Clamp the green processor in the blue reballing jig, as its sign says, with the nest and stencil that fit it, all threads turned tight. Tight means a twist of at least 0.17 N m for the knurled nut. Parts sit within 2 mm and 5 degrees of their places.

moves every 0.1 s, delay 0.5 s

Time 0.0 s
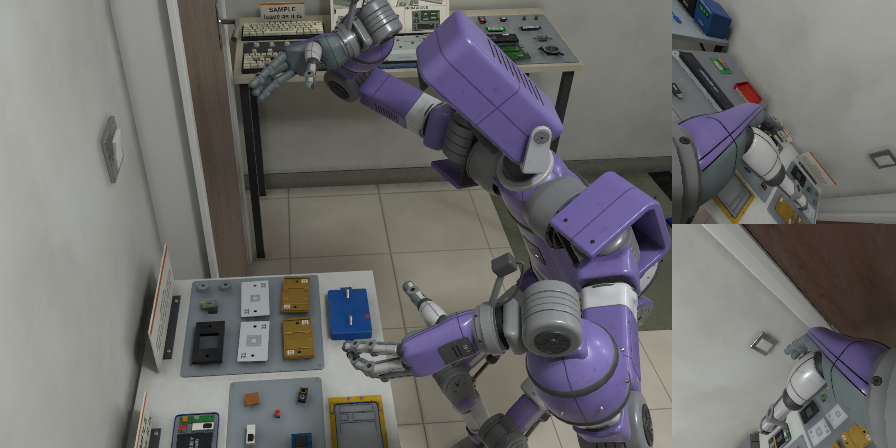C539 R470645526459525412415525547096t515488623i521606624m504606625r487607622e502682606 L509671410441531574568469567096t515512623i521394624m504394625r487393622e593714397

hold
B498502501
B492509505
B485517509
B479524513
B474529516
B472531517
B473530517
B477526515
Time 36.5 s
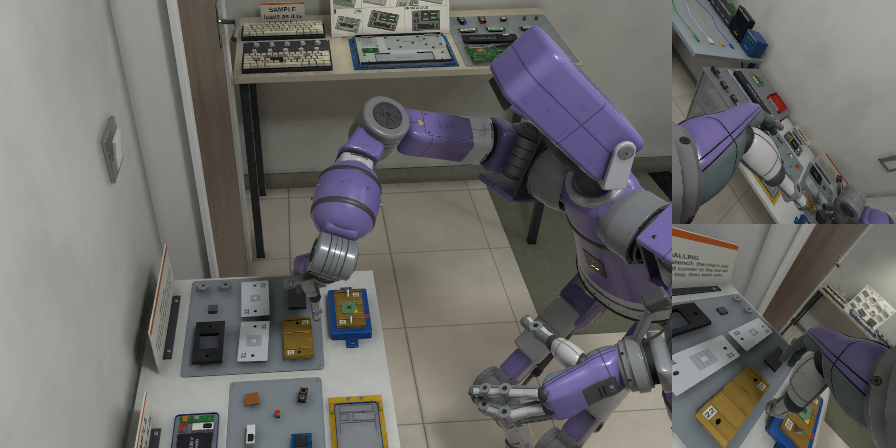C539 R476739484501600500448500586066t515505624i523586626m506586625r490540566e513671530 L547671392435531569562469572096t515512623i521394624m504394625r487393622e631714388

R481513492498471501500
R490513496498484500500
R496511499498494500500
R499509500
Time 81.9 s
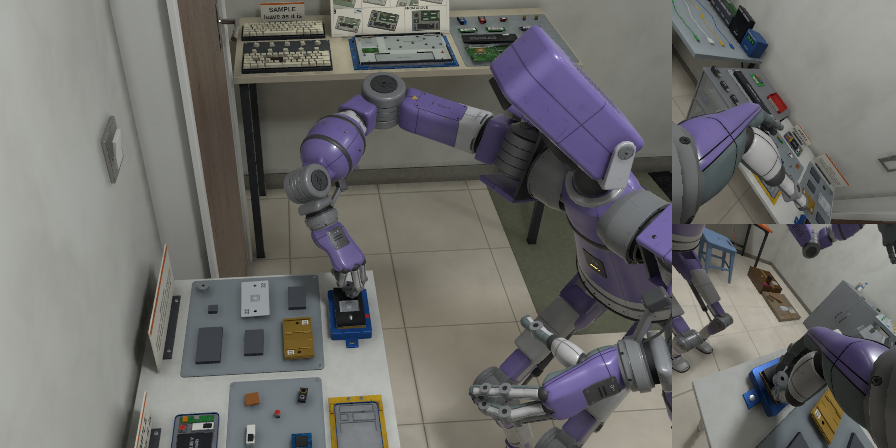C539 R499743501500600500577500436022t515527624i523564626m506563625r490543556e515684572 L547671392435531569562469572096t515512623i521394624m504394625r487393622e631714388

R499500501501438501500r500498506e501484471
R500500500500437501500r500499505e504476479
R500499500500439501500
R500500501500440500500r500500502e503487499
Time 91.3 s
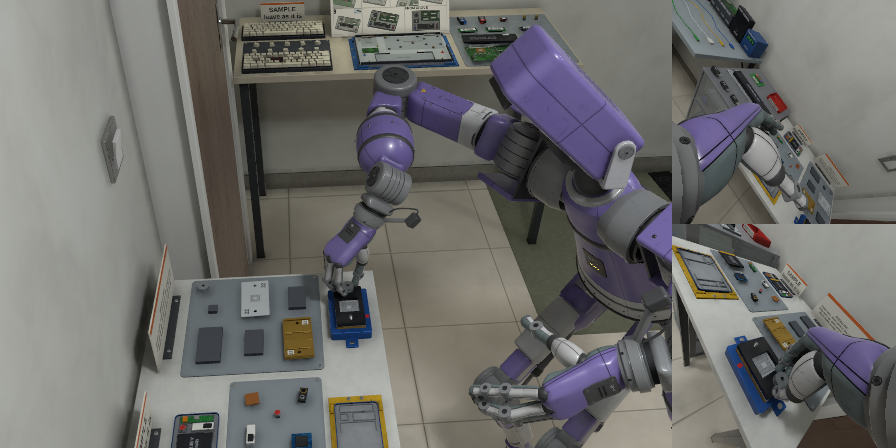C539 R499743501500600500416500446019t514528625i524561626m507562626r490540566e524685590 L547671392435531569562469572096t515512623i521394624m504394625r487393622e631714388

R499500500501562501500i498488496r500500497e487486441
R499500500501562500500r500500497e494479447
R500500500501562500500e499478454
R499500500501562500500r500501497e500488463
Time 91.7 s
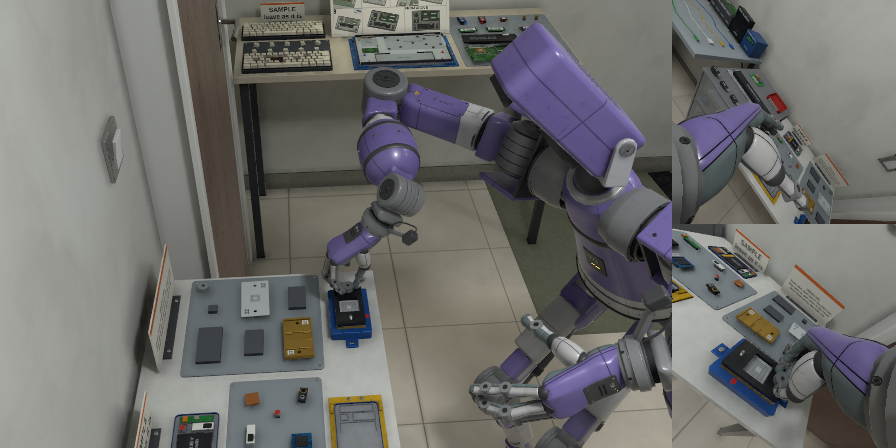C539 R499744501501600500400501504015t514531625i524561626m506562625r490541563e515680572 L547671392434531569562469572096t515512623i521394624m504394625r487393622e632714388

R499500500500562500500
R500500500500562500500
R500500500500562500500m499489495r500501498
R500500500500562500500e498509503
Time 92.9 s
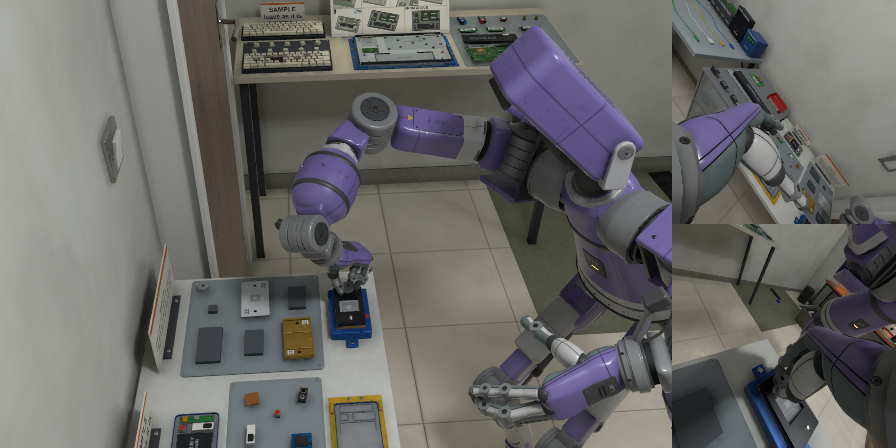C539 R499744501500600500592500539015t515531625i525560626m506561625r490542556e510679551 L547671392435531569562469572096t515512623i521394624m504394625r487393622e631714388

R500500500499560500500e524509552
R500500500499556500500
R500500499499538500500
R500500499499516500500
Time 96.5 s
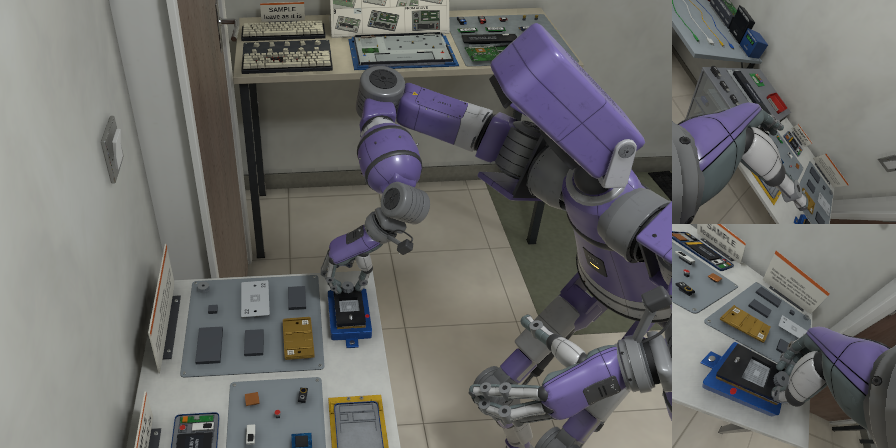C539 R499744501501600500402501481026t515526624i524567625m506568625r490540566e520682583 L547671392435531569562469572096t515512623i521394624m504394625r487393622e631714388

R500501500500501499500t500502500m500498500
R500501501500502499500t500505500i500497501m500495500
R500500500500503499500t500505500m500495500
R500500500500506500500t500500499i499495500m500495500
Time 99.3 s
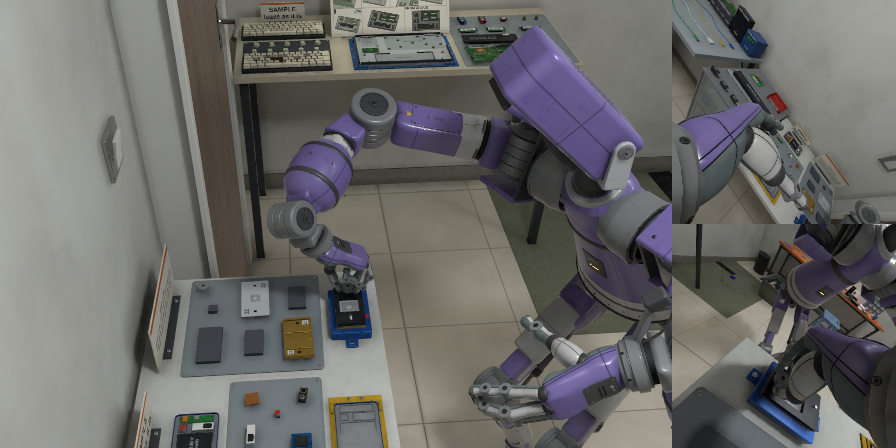C539 R499744502500600500600500496015t515531624i524561625m505562625r490543556e512680560 L547671392435531569562469572096t515512623i521394624m504394625r487393622e631714388

R500499499499537500500
R500499499499515500500
Rt500518494m501491496
Rt500519493
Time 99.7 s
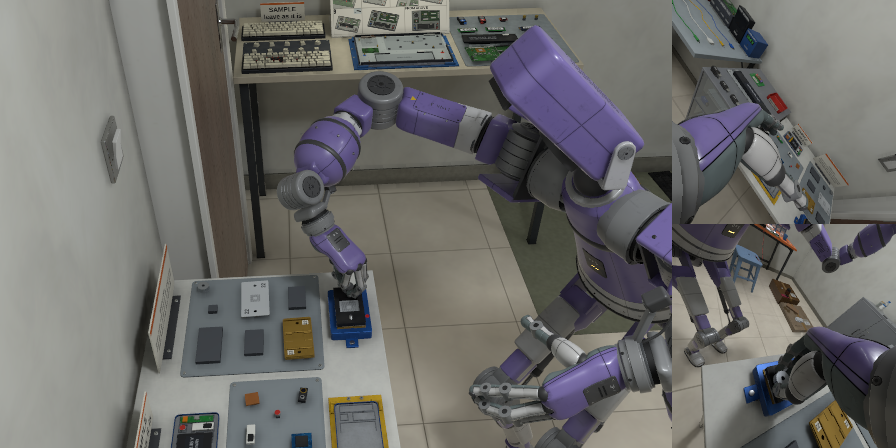C539 R499744502500600501560501420015t516531624i524561625m505561625r489543556e520681582 L547671392435531569562469572096t515512623i521394624m504394625r487393622e631714388

Rt500517494i498491497m500492497
R500500499500498500500t500508498i499496499m499496499
R500500499500496500500t500500501i500501500m499500500e497505497
R500499500500489500500t500499500m499501500e495508495
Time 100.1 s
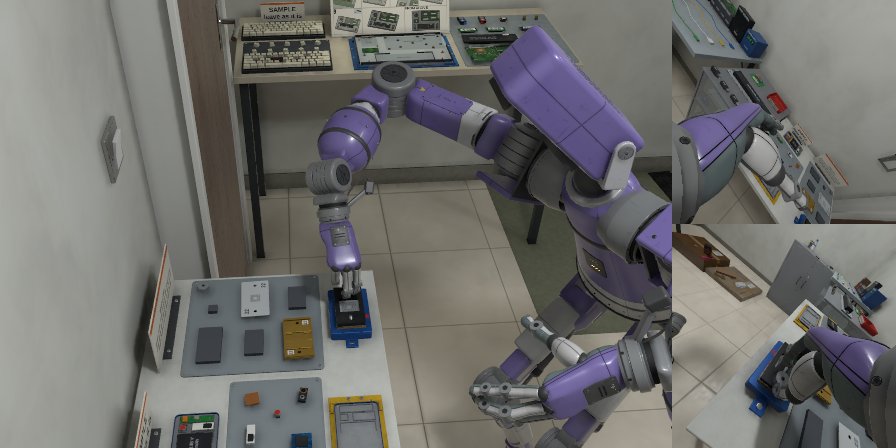C539 R499744502500600500520500402015t515530624i524560625m505561625r489543555e524682589 L547671392435531569562469572096t515512623i521394624m504394625r487393622e631714388

R499500500500479500500t500499500i500502500m500502500
R499501500501463500500i500502500m500503500
R500501500501449500500t500497500i500504500m500504500
R500500500500441500500
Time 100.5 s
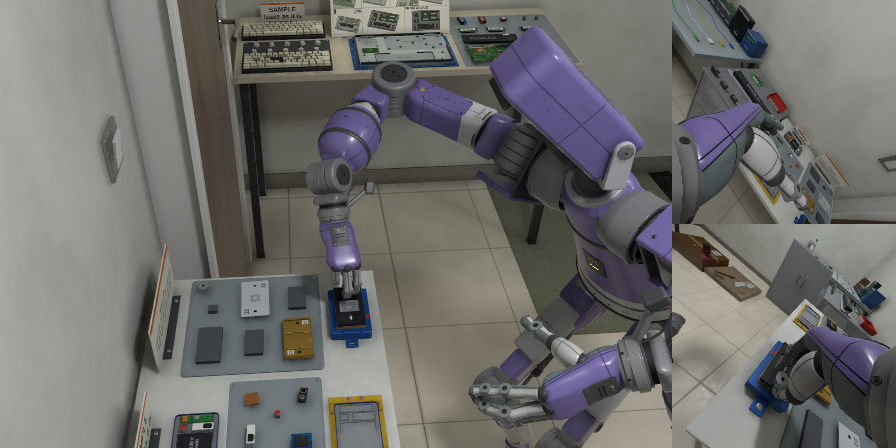C539 R499744501500600500521500402017t515529624i524560625m506561625r489543555e524683589 L547671392435531569562469572096t515512623i521394624m504394625r487393622e631714388

R500500500500438500500t500499500i500503500r500500501e479497446
R500500500500438500500m500501500r500499505e484493446
R500500500501438500500m501501500
R500500500501438500500r501499505e493494454
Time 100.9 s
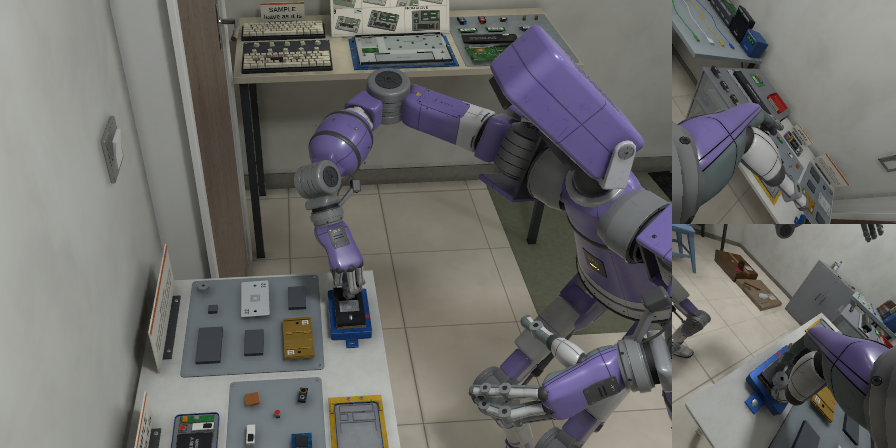C539 R499744501500600500557501418022t516527625i524564626m506564625r489543555e518684579 L547671392435531569562469572096t515512623i521394624m504394625r487393622e631714388

R500500500501438501500t499500500i499500500r501499505
R500500500501439501500r500499505e500488471
R500500500501438501500e503478474
R500500500501437501500
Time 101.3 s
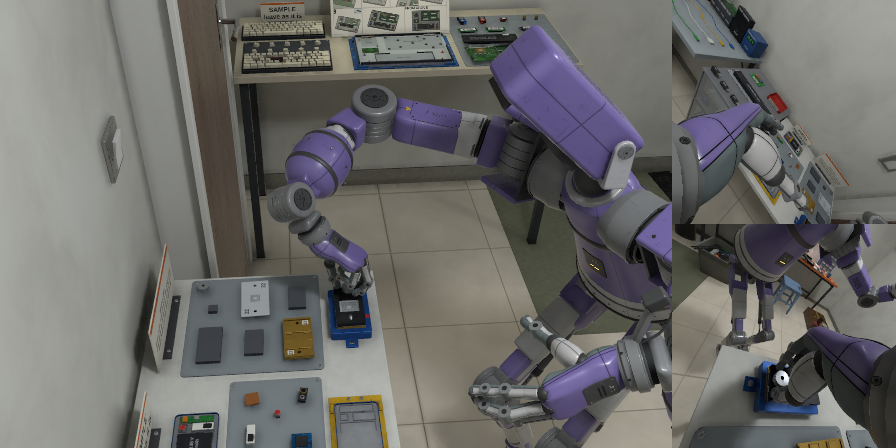C539 R499744501500600499600500493026t516526625i524567626m505566625r489542559e511683557 L547671392435531569562469572096t515512623i521394624m504394625r487393622e631714388

R500500501501439500500e504483496
R499500501500439500500
R499500500500440500500
R500500500500440500500
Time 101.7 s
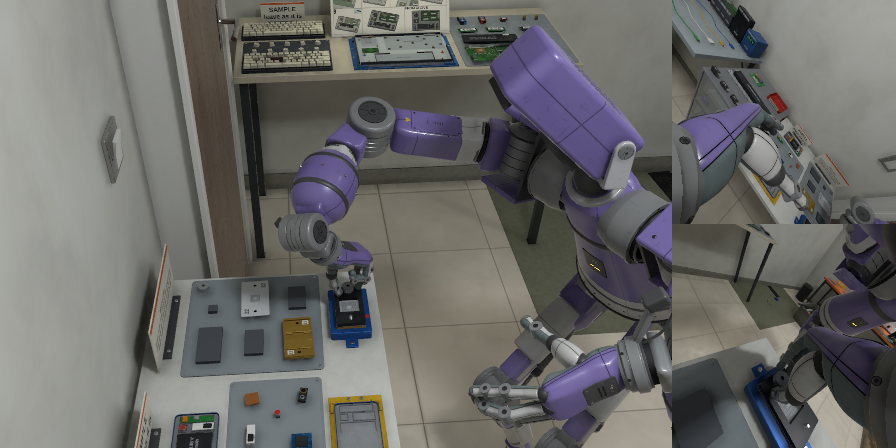C539 R499744501500600499567500574027t515526625i523567626m506567625r490541565e510677544 L547671392435531569562469572096t515512623i521394624m504394625r487393622e631714388

R500499500500439500500
R501500500500439500500
R501500500500440500500e508510550
R501500499500439500500e511525561
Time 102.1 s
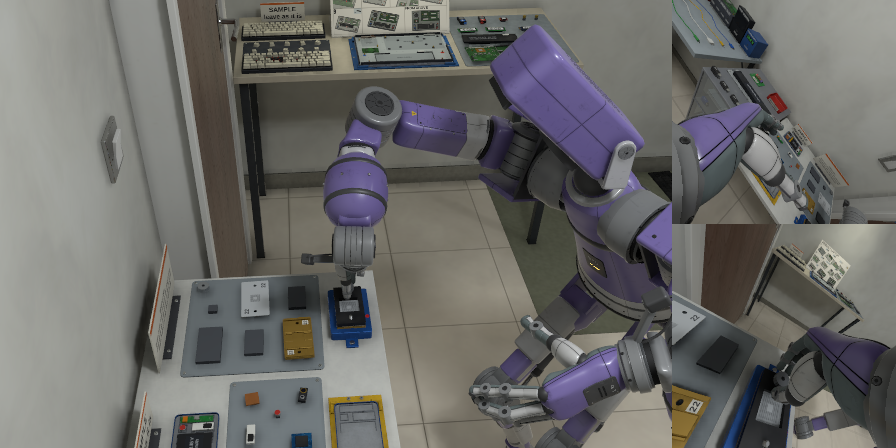C539 R499744502500600500484500599027t515526625i523567626m506567625r490541566e512672546 L547671392435531569562469572096t515512623i521394624m504394625r487393622e631714388

R500500500500439500500e518531568
R499500501499441500500
R499500501499442500500
R499499500499458500500
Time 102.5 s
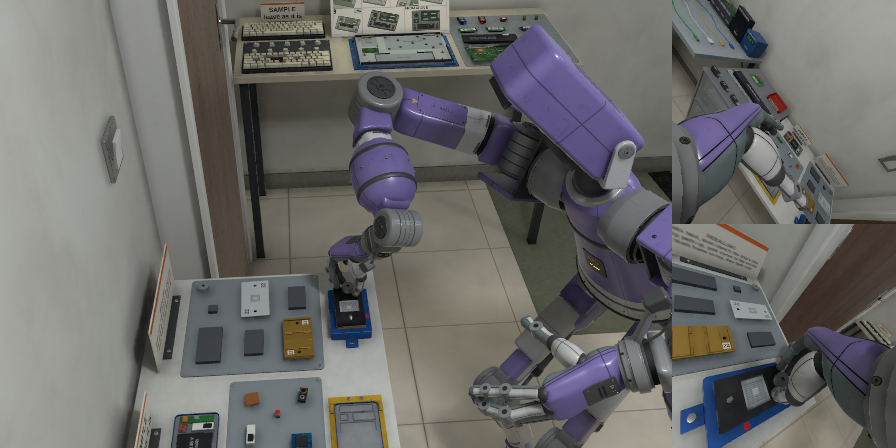C539 R499744501500600500413500549027t515526625i523567626m506567625r490541566e514672562 L547671392435531569562469572096t515512623i521394624m504394625r487393622e631714388

R498499500499480500500
R499500500
hold
hold
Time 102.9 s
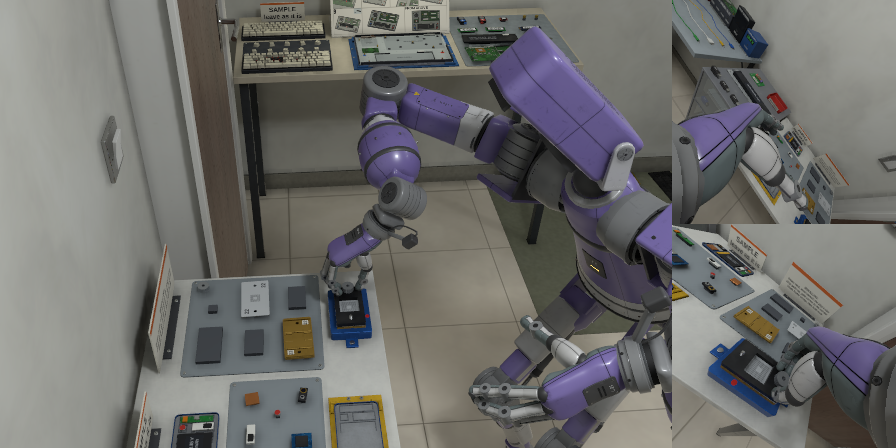C539 R499744501500600500406500465027t515526625i523567626m506567625r490541566e523683587 L547671392435531569562469572096t515512623i521394624m504394625r487393622e631714387

hold
R499500500500501500500t500505500i500496500m500496500
R500500500500502500500t500506500i500495500m500495500
R500500500500503500500t500506500i500494500m500495500
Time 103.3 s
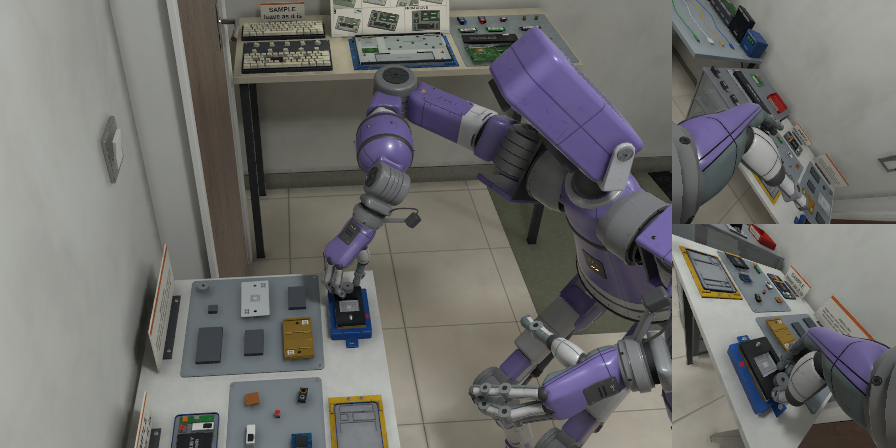C539 R499744501500600500420500440027t515526625i523567626m506567625r490541566e525685591 L547671392435531569562469572096t515512623i521394624m504394625r487393622e631714387

R500500500500506500500t500500499i500494500m500495500
R500500500500513500500t501503499i500498499m500499499
R500501500500522500500t501512497i499496498m500496498
R500501500501539500500t502520494i499494497m499493496r500500497e480485467
R500500500501553499500t502518495i499493498m499492497
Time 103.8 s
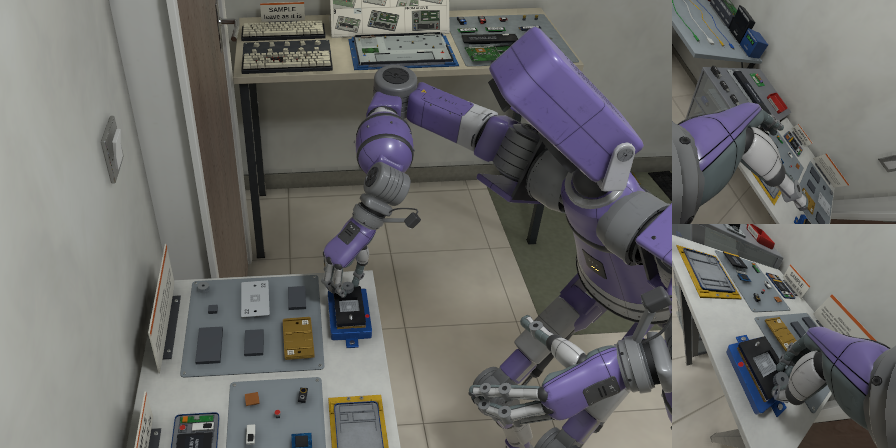C539 R499744501500600500419500441020t515529625i523563626m506563626r490541566e525685591 L547671392435531569562469572096t515512623i521394624m504394625r487393622e631714387

R499500500500561500500t502517495i499492498
R499500500500561501500t502519494i498491497m500491496r500500497e480490439
R499500500501562500500t503522493i498490497m500490496e486487441
R499500500501562500500r500500497e493482446
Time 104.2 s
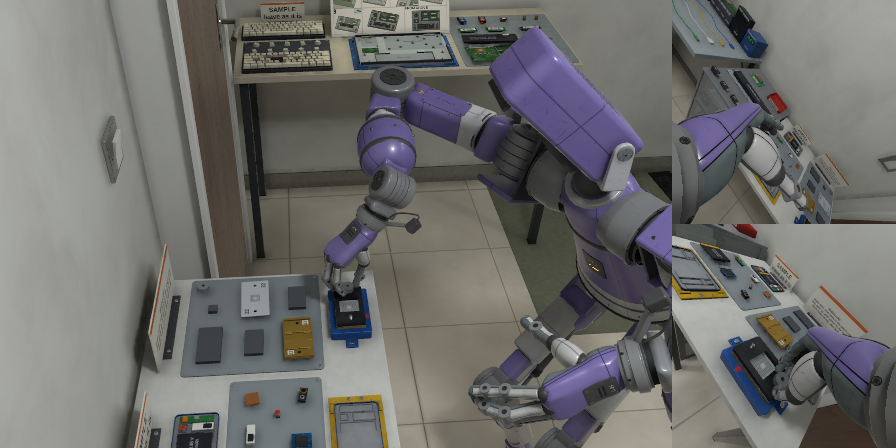C539 R499744501500600500407500463018t514530625i524562625m507562625r490541565e521682584 L547671392435531569562469572096t515512623i521394624m504394625r487393622e631714387

R500500500501561500500t503523492r500501497e498483455
R500500500501561500500e500489464
R499500500500563500500r500501497
R500500500500562500500e498507486
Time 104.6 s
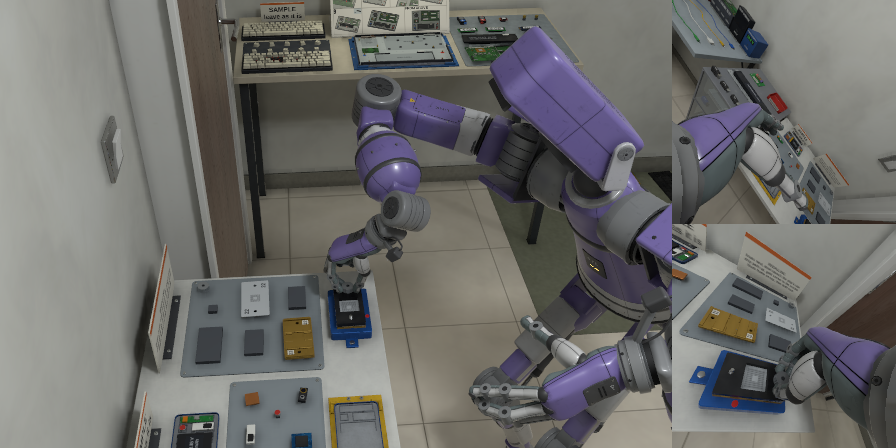C539 R499744501500600499412501547016t514531624i524561625m506562625r490541561e512677559 L547671392435531569562469572096t515512623i521394624m504394625r487393622e631714388

R500500500500561500500
R500500500500561500500i498489496r500501499
R500500500500561500500
R500500500500561500500e500507522
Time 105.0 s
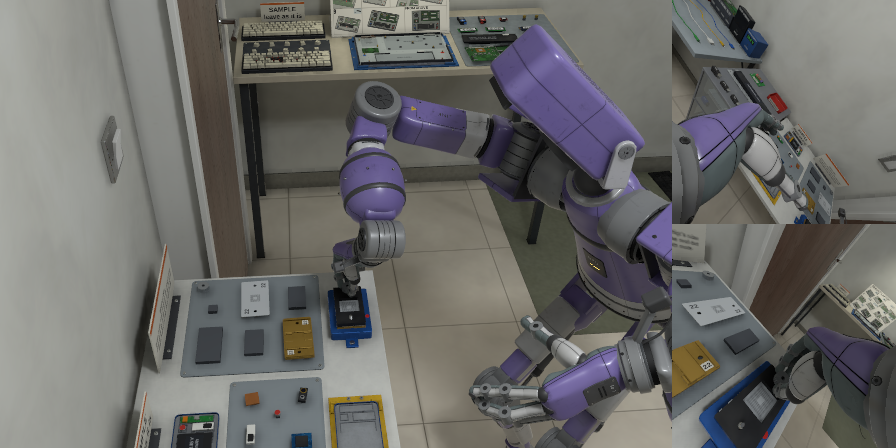C539 R499744501500600500482500598016t514531624i524561625m506562625r490542558e511673544 L547671392435531569562469572096t515512623i521394624m504394625r487393622e631714388

R500500500499561500500
R500500500499561500500
R500500500500562500500
R500500500500561500500
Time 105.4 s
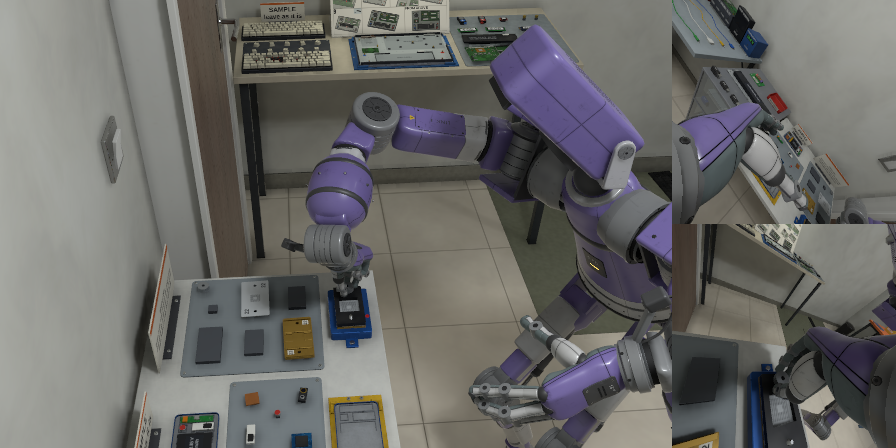C539 R499744501500600500566500575016t515531624i524561625m506562625r490543556e510678545 L547671392435531569562469572096t515512623i521394624m504394625r487393622e631714388

R500500500500561500500
R501500499500560500500
R500500499500558500500
R500500499499556500500
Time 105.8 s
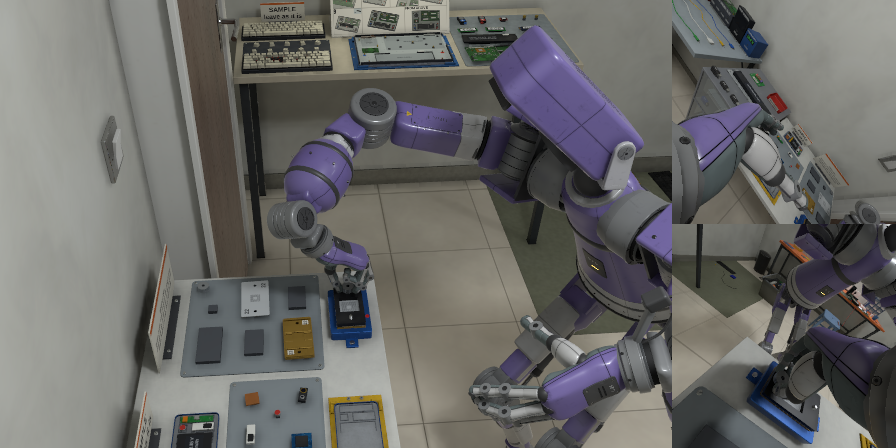C539 R499744502500600500600500496016t515531624i524562625m506562625r490543556e512680560 L547671393435531569562469572096t515512623i521394624m504394625r487393622e631714388

R500499499498538500500
R500499499499515500500
hold
hold
